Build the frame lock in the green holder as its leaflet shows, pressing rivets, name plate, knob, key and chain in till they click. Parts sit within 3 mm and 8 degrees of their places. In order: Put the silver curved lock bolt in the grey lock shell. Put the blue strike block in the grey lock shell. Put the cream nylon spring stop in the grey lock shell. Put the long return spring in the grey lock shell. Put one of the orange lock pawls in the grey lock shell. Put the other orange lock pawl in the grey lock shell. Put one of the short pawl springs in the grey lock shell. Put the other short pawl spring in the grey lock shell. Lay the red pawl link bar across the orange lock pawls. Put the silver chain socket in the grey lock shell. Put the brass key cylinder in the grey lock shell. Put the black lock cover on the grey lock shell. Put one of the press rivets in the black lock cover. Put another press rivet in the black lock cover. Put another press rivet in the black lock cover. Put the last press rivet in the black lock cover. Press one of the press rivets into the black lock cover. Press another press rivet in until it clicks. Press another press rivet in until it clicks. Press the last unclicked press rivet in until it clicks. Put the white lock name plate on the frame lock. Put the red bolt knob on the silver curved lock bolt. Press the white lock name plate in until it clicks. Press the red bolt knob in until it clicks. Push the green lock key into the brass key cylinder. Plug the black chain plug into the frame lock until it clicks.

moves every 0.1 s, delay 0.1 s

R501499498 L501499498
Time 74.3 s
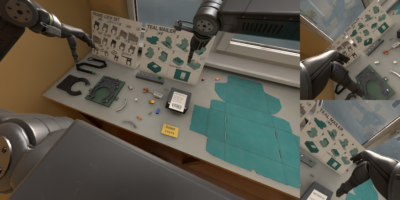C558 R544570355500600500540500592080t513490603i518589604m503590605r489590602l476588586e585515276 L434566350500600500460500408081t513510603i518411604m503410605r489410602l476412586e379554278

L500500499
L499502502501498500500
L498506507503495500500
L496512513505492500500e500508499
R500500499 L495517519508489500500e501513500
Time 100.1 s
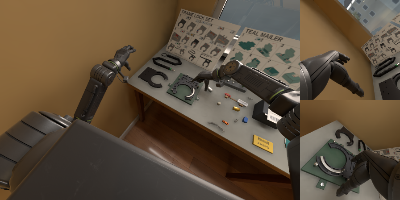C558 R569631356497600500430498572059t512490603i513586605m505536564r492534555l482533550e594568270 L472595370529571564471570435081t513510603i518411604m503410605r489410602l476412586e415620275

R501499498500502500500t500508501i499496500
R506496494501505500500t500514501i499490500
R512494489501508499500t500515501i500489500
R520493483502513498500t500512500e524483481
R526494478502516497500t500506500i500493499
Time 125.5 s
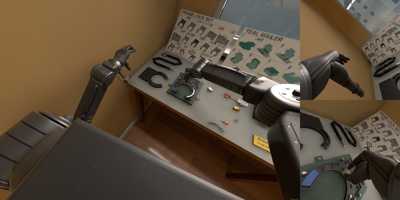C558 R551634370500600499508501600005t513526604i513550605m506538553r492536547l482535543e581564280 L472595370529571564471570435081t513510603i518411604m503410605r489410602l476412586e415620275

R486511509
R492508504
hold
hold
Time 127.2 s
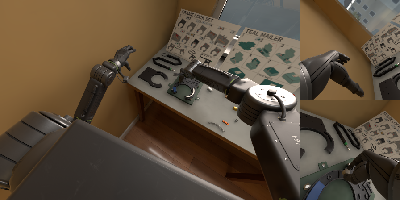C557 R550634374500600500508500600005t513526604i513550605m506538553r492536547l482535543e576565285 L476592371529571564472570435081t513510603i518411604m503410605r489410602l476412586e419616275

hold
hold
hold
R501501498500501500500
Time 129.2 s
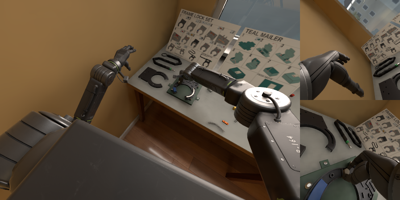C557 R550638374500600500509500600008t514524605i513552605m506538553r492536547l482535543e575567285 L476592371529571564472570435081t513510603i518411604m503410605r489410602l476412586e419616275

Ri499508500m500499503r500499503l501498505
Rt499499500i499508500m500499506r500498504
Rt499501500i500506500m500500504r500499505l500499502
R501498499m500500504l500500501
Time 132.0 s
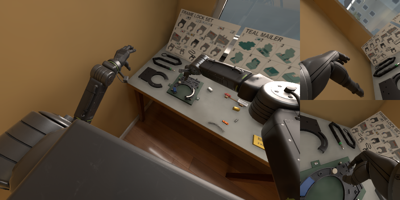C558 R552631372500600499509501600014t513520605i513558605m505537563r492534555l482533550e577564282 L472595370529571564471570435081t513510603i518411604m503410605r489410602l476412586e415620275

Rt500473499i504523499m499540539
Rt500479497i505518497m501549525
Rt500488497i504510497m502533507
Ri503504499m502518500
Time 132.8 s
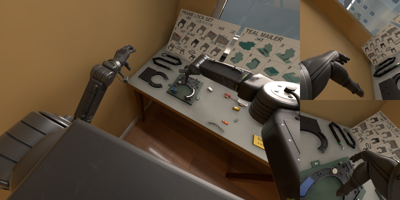C558 R552631372500600499509501600080t512489603i520589605m506590605r492534555l482533550e577564282 L472595370529571564471570435081t513510603i518411604m503410605r489410602l476412586e415620275

R510493482501504500500t500516501i500488501m500488500
R516493470500507500500t500512500i500490500m500488500
R522494460500509500500t500509499i500491499m500488500
R526497452500511500500t500511500i500490500m500488500
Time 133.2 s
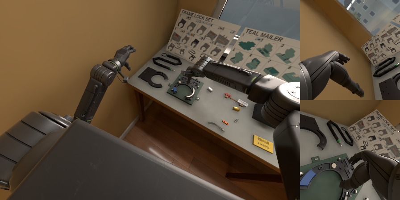C558 R555629366501600500514500599056t513506605i520575606m505576605r492534555l482533550e583562280 L472595370529571564471570435081t513510603i518411604m503410605r489410602l476412586e415620275

R529499447500511500500t500508500i500489500m500488500e543490468
R530501444500512501500i500488500m500489500e541493465
R531502443499512501500t500503500i500495500m500495500e539494462
R531503442499513500500t500503500i500495500m500496500e535497462
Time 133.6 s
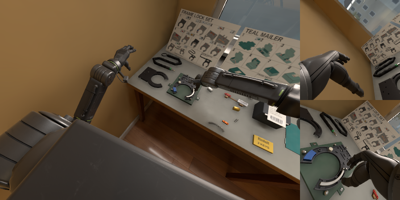C557 R568626350500600501527499596034t513515605i520562606m505561605r492534555l482533550e601555271 L476592371529571564472570435081t513510603i518411604m503410605r489410602l476412586e419616275

R531503442499513500500t500503500e533498459
R531503443499513500500t500501500i500499500m500499500e530500458
R531502443499512500500t500505499i500497499m500497499l501500499e527499457
R531503443499512500500t500502500i500499500m500499500e524500456
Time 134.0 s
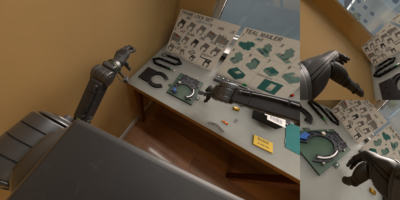C557 R581632330500600501540499592029t513518605i520559606m505559605r492534555l482533550e616560255 L478597368528571564472570435081t513510603i518411604m503410605r489410602l476412586e422621273

R531503443499512500500t500504499i500497499m500498499e523500452
R531503443500513500500t500500501i500501500m500501500e520501450
R530504444500513500500e517500450
R527508448499512500500t500499500
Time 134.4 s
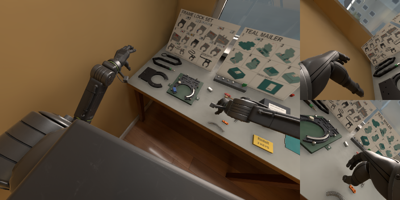C557 R589628313500600501553499585024t513521604i520558605m505558605r492534555l483533550e621555241 L476592371529571564472570435081t513510603i518411604m503410605r489410602l476412586e419616276

R524513454499511500500l500500501
R519518464499509500500
R514520474500508500500
R509518483
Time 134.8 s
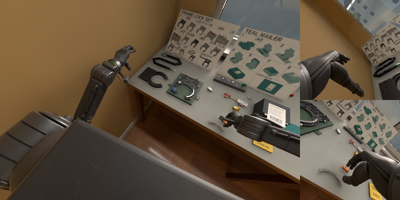C557 R599637297500600501562499578026t513520604i520559605m505559605r492534555l482533550e627561225 L478597369528571564472570435081t513510603i518411604m503410605r489410602l476412586e422621273

R505514489500504500500
R502508494
hold
hold
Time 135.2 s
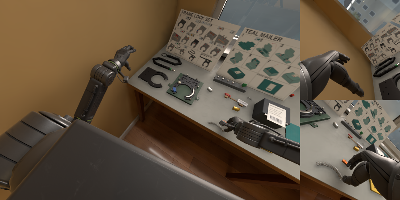C557 R601642294500600501566499575026t513520604i520559605m505559605r492534555l482533550e628564222 L478597369528571564472570435081t513510603i518411604m503410605r489410602l476412586e422621273

hold
hold
hold
hold
hold
hold
R499500500
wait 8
R496500502
R491502506
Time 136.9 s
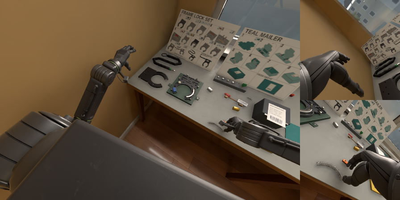C557 R601642294500600501566500575026t513520604i520559605m505559605r492534555l482533550e628564223 L478597368528571564472570435081t513510603i518411604m503410605r489410602l476412586e422621273

R485504511499499499500
R481507515
R481509515
R485511512500499500500e493508523
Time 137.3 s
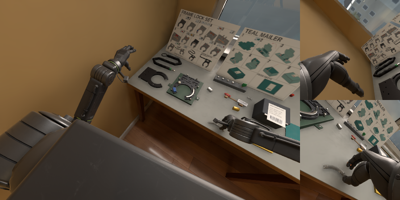C557 R596644298501600500565500576026t513520604i520559605m505559605r492534555l482533550e626565228 L478597369528571564472570435081t513510603i518411604m503410605r489410602l476412586e422621273

R491510506e495505515
R496508502
hold
R499502499
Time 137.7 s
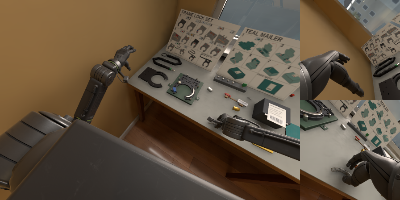C557 R591642302501600500565500576026t513520604i520559605m505559605r492534555l482533550e622562236 L476592371529571564472570435081t513510603i518411604m503410605r489410602l476412586e419616276

hold
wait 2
Rt500504500i500496500m500496500
hold
Ri500496500m500496500
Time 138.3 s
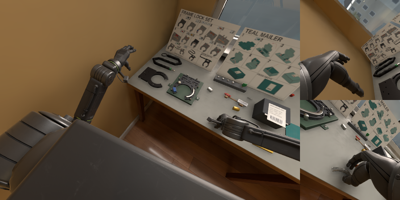C557 R591643302500600500565500576025t513521604i520558605m505558605r492534555l482533550e622563236 L476592371529571564472570435081t513510603i518411604m503410605r489410602l476412586e419616276

Rt500503500i500496500m500496500
Rt500503500i500496500m500496500
Rt500503500i500496500m500496500
Rt500503500i500495500m500496500
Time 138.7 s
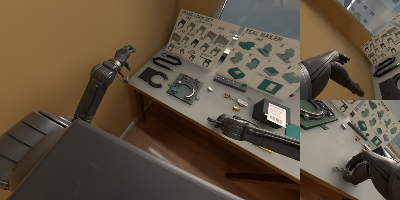C557 R591643302500600500565500576015t513525604i520553605m505552605r492534555l482533550e622563236 L476592371529571564472570435081t513510603i518411604m503410605r489410602l476412586e419616276

Rt500503500i500495500m500496500
Rt500503500i500495500m500496500
Rt500500501i500495500m500495500
Rt500503499i500499499m500499499
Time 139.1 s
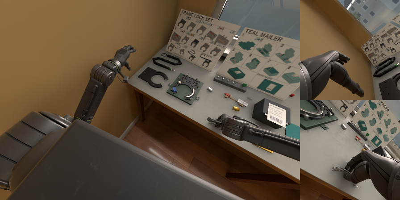C557 R591643302500600500565500576008t513527604i520548606m506548605r492534555l482533550e622563236 L476592371529571564472570435081t513510603i518411604m503410605r489410602l476412586e419616276

Rt501509497i499497498m499498498r500500499l500500498
Rt501515495i499496498m499497498r500500497
Ri499494498m499495498
Rm500494498l501500498
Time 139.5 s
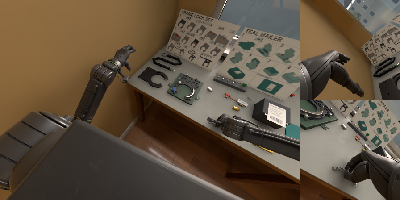C557 R591643302500600500565500576006t513529604i520547605m505548605r492534554l482533549e622563236 L476592371529571564472570435081t513510603i518411604m503410605r489410602l476412586e419616276

Ri498492497m500493497r500500498
Rr500500498l501500498
Rr500500498l500500498
hold
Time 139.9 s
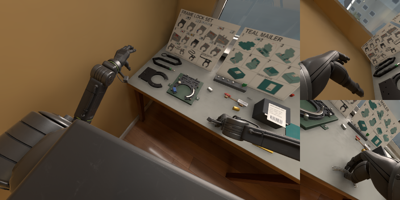C557 R591643302500600500565500576005t513529604i520547605m505548605r492534551l483533547e622563236 L476592371529571564472570435081t513510603i518411604m503410605r489410602l476412586e419616276

Rr499500498l500500498
R500499499
R500494500
R499487501r500501498l500501499
R498476504
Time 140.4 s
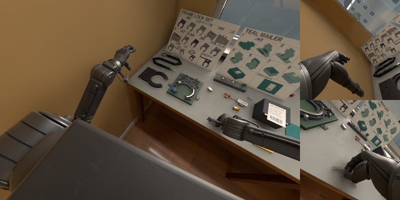C557 R591642302501600500565500576005t513529604i520547605m505548605r491534549l482533545e622562236 L476592371529571564472570435081t513510603i518411604m503410605r489410602l476412586e419616276

R495467510500499500500
R489466525500498500500e496485519
R482470541501497499500r500501499l500501499e489487536
R477480555e481492550
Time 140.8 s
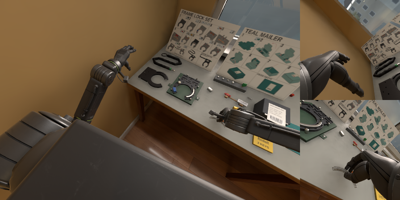C557 R589632307500600500564500577005t513529604i520547605m505547605r492535547l482534544e622559237 L476592371529571564472570435081t513510603i518411604m503410605r489410602l476412586e419616276

R475489562501498499500e474499555
R474496564501498499500e469503555
R473498565501497499500e466504552
R473499564e462505550
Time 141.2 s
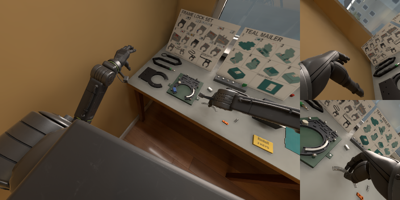C557 R583634326502600500562499579005t513529604i520547605m505547605r492535547l482535543e617562252 L478597368528571564472570435081t513510603i518411604m503410605r489410602l476412586e422621273

R473499564502497500500e459506547
R473499565
R474499564502497499500
R475502559
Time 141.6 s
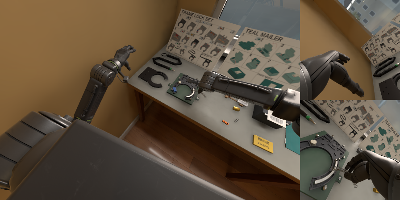C557 R572628350502600500560499580005t513529604i520547605m505547605r492535547l482535543e602558270 L476592371529571564472570435081t513510603i518411604m503410605r489410602l476412586e419616276

R478504553502498499500
R482509543502498500500
R487512533502498500500
R492513522
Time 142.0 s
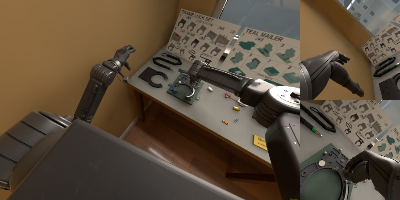C558 R561633366502600501558498581005t513529604i520547605m505547605r492535547l482535543e581566280 L472595370529571564471570435081t513510603i518411604m503410605r489410602l476412586e415620275

R495511514
hold
R499503502
hold
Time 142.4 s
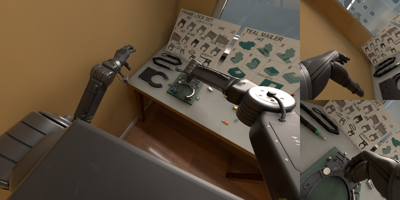C558 R559637371502600502558497582005t513529604i520547605m505547605r492535547l482535543e572570283 L472595370529571564471570435081t513510603i518411604m503410605r489410602l476412586e415620275

hold
hold
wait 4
R502499498
hold
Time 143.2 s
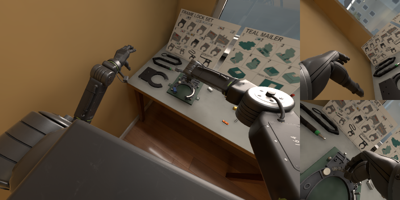C557 R563634373503600502557497582005t513529604i520547605m505547605r492535547l482535543e576567285 L476592371529571564472570435081t513510603i518411604m503410605r489410602l476412586e419616275

hold
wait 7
R501502499501500500500
R502504499
R502505498
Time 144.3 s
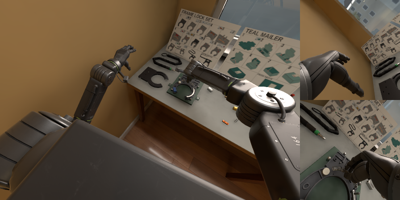C557 R563634372503600502557497582005t513529604i520547605m505547605r492535547l482535543e576567285 L476592371529571564472570435081t513510603i518411604m503410605r489410602l476412586e419616275

R502504498
R501504498
R501505498
R500504498498500501500
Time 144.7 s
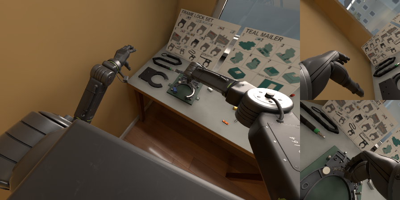C558 R560639371503600503558496582005t513529604i520547605m505547605r492535547l482535543e572571283 L472595370529571564471570435081t513510603i518411604m503410605r489410602l476412586e415620275

R500503498495500503500
R500502499492500506500
R501502500489500508500
R502502500491500507500
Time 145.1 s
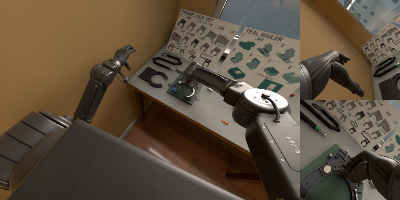C557 R564637372500600498557502582005t513529604i520547605m505547605r492535547l482535543e574569285 L476592371529571564472570435081t513510603i518411604m503410605r489410602l476412586e419616275

R501502500494500505500
R501502500
R501501500
R502501500
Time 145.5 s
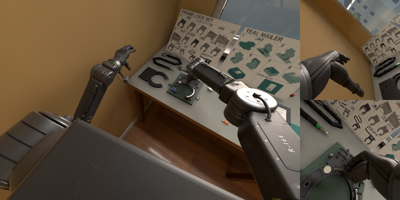C557 R564638373493599489557513581005t512529604i520547605m505547605r492535547l482535543e569570286 L476592371529571564472570435081t513510603i518411604m503410605r489410602l476412586e419616275

R502501501
hold
R501501500501500499500
R501501499
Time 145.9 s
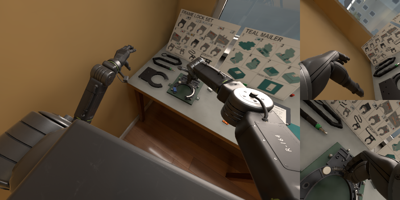C557 R564638373493599489557513581005t512528604i520546605m505547605r492535547l482535543e567570287 L476592371529571564472570435081t513510603i518411604m503410605r489410602l476412586e420616276

R501501498
R501501498501500499500
R500501499501499499500
hold
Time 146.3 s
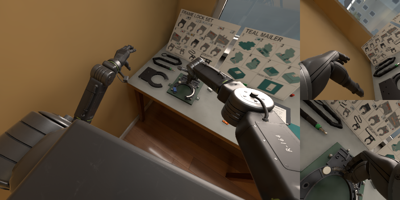C557 R564638373493599490557512581005t513528604i520546605m505546605r492535547l482535543e568570287 L476592371529571564472570435081t513510603i518411604m503410605r489410602l476412586e420616276

hold
hold
Rt501507498i499497499m500498499
Rt501500500i500499500m500499500
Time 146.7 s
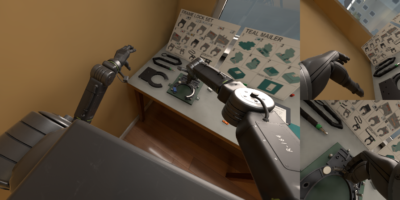C557 R564638373494599490556512582005t512528604i520546605m505546605r492535547l482535543e568570287 L476592371529571564472570435081t513510603i518411604m503410605r489410602l476412586e420616276

Rt500499500i500501500m500501500
Rt500498500i500502500m500502500
Rt500498500i500502500m500503500
Rt500497500i500503500m500503500
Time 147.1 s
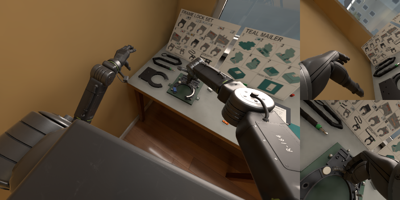C557 R564638373494599490556512582009t512527604i520548605m505548605r492535547l482535543e568570287 L476592371529571564472570435081t513510603i518411604m503410605r489410602l476412586e420616276

Rt500496501
Rt500495501i500503500m500502500
Ri500503500
Rt501495500m500502500
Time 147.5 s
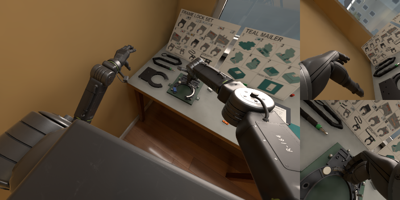C557 R564638373494599490556512582012t512525604i519549605m505550605r492535547l482535543e568570287 L476592371529571564472570435081t513510603i518411604m503410605r489410602l476412586e420616276

R500499498i500503500
R500495498t500499500
R501487498t500503500i501503501
R503477497i501501501
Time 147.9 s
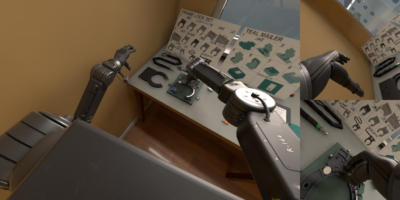C557 R564637373494599490556511582018t513521604i519552605m505552605r492535547l482535543e569570286 L476592371529571564472570435081t513510603i518411604m503410605r489410602l476412586e419616275

R509473493i500501500m500501500r500500503l500500502
R517475487r500499503l500499503
R523481483i500501500m500501500r500499506l501498505
R523488483r500500504l500499503
